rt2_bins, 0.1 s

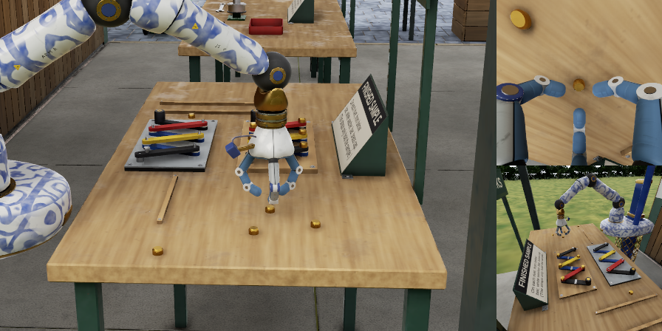R 619 79 889, 0 0 -100, -13 99 0, 39, tips 0 -28 132, 24 14 132, -24 14 132. Base. Camera 637 -1426 1491, -4 94 -34, 100 4 0

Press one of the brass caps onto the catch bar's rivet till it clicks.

0 128 128 122 128 127 124 195 128 129 128 127 127 127 129 127 127 128 128 128
